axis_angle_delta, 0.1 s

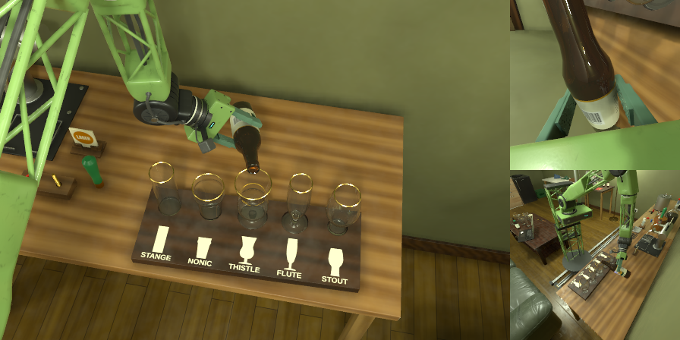R 866 6 147, 45 -62 -64, -56 36 -75, 60. Camera 246 -319 1049, 50 25 -83, 46 -89 1

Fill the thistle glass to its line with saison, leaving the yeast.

position: 0.1 0.1 0.8; rotation: 0.59 -0.81 0.00 4.3; gripper: 4.9
